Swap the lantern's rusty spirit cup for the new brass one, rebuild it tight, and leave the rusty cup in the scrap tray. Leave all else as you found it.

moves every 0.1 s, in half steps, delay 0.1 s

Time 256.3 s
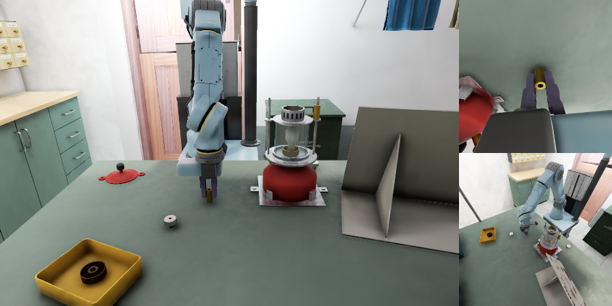C523 R486597411500600500400500505014e484493474

R521424508
R534408514
R544400516
R550394517
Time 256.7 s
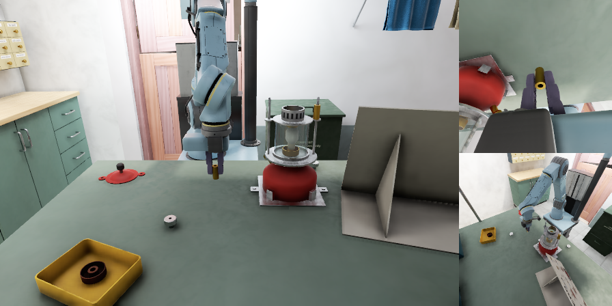C523 R492579413500600500400500505014e485488483

R548398517
R549398519
R551396519
R553398520
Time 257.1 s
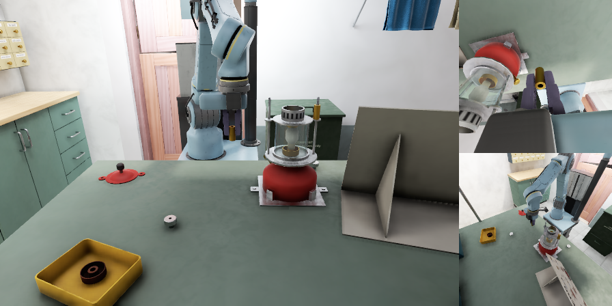C523 R503556417500600500400500505014e486483493

R557404520
R561416521
R565426522
R557452520
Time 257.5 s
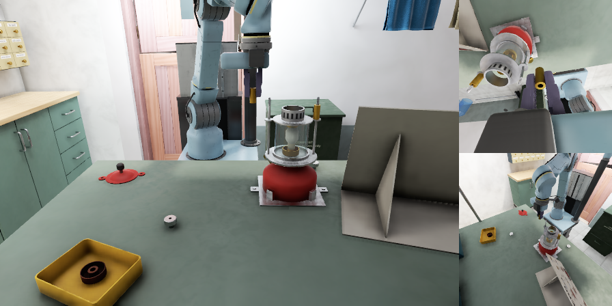C523 R516535421500600500400500505014e488481499

R544480516
R527500507
R512512502
R502512500
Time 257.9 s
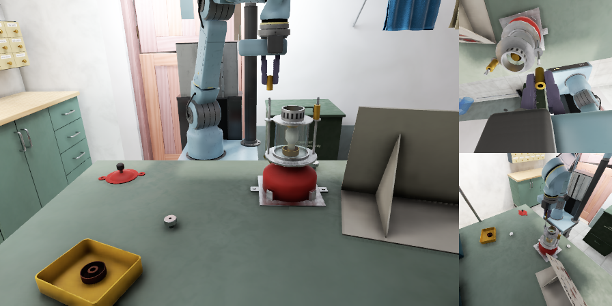C523 R525531424500600500400500505014e490481500

hold
hold
hold
R498506500
R498514500
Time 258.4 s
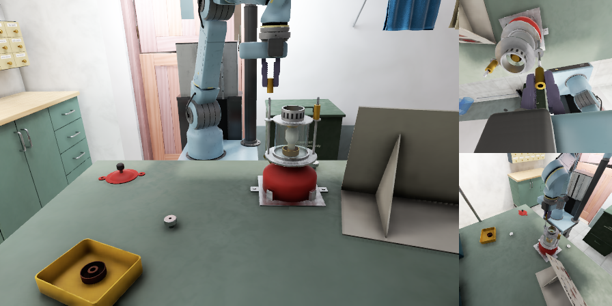C523 R525533424500600500400500505014e491481500

R500516498
R500516500
R500516500
R500510500
